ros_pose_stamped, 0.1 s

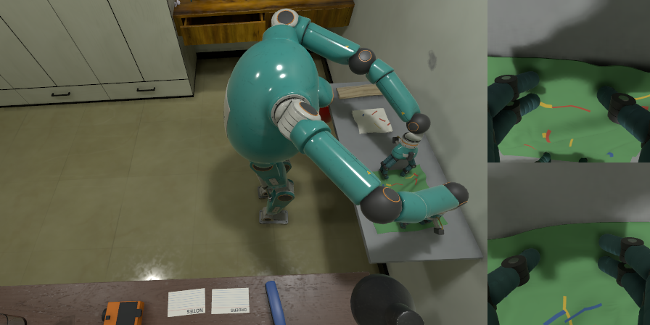R 455 -448 847, -2 0 -100, -100 -4 2, 55, tips 0 -36 145, 12 36 147, -12 36 147. L 448 -245 849, -5 -32 -95, 100 2 -7, 54, tips 0 35 145, 12 -35 147, -12 -35 147. Base. Camera -124 -782 1840, -3 53 -85, 100 -2 -5
right_pose: {position: {x: 0.4550, y: -0.4484, z: 0.8467}, orientation: {x: 0.720, y: -0.694, z: -0.006, w: 0.009}}
right_gripper: {position: 0.0546}
right_thumb: {thumb_x: 0.0000, thumb_y: -0.0360, thumb_z: 0.1452}
right_index: {index_x: 0.0115, index_y: 0.0358, index_z: 0.1467}
right_middle: {middle_x: -0.0115, middle_y: 0.0356, middle_z: 0.1466}
left_pose: {position: {x: 0.4481, y: -0.2453, z: 0.8490}, orientation: {x: 0.685, y: 0.710, z: -0.134, w: 0.091}}
left_gripper: {position: 0.0535}
left_thumb: {thumb_x: 0.0000, thumb_y: 0.0354, thumb_z: 0.1449}
left_index: {index_x: 0.0115, index_y: -0.0352, index_z: 0.1469}
left_middle: {middle_x: -0.0115, middle_y: -0.0352, middle_z: 0.1466}
base: {forward: 0.0000, left: 0.0000, turn_left: 0.000}

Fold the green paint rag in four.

right_pose: {position: {x: 0.4539, y: -0.4482, z: 0.8428}, orientation: {x: 0.720, y: -0.694, z: -0.009, w: 0.010}}
right_gripper: {position: 0.0556}
right_thumb: {thumb_x: 0.0000, thumb_y: -0.0370, thumb_z: 0.1455}
right_index: {index_x: 0.0115, index_y: 0.0357, index_z: 0.1470}
right_middle: {middle_x: -0.0115, middle_y: 0.0358, middle_z: 0.1466}
left_pose: {position: {x: 0.4470, y: -0.2461, z: 0.8454}, orientation: {x: 0.686, y: 0.709, z: -0.137, w: 0.087}}
left_gripper: {position: 0.0568}
left_thumb: {thumb_x: 0.0000, thumb_y: 0.0385, thumb_z: 0.1457}
left_index: {index_x: 0.0115, index_y: -0.0351, index_z: 0.1468}
left_middle: {middle_x: -0.0115, middle_y: -0.0359, middle_z: 0.1465}
